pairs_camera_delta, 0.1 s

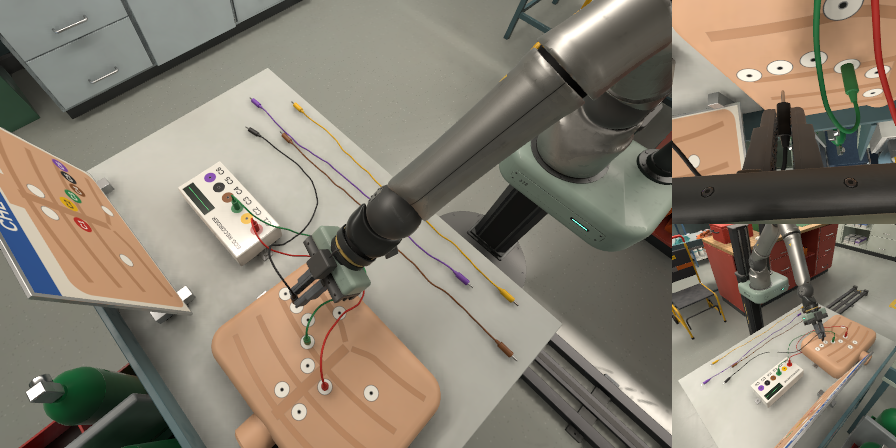R -60 118 625, -63 61 49, 46 79 -40, 11. Camera 741, 2 -45 -89

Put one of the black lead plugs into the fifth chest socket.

position x=+0 y=+5 z=+11 rotation rx=+0.0 ry=+0.2 rz=+0.2 grip=-11
